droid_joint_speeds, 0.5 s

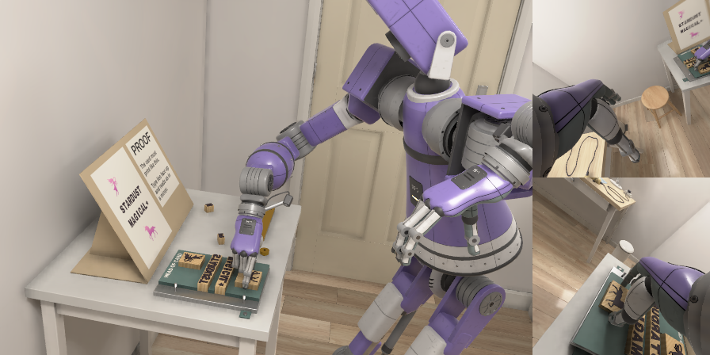R joints 49 46 -55 112 55 -54 -10, 403 -81 38, 0 0 -100, 48 88 0, 39, tips 15 10 124, 15 83 125, 6 45 63, -10 43 56. L joints 109 122 -61 141 105 -71 13, 269 359 363, 0 0 -100, -98 17 0, 96, tips 15 12 123, 21 -106 124, 4 -106 125, -13 -107 122. Torso joints 476. Base. Camera 746 893 747, -32 -86 -40, -94 32 8

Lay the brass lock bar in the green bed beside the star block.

[0.07, 0.20, 0.01, 0.06, 0.40, 0.00, -0.41, 0.74, 0.000, 0.020, 0.000, 0.000, -0.021, 0.000, 0.000, -0.004, 0.022, 0.000, -0.006, 0.022, 0.00, 0.00, 0.00, 0.00, 0.00, 0.00, 0.00, 0.00, 0.000, 0.000, 0.000, 0.000, 0.000, 0.000, 0.000, 0.000, 0.000, 0.000, 0.000, 0.000, 0.000, 0.000, 0.000, 0.000]
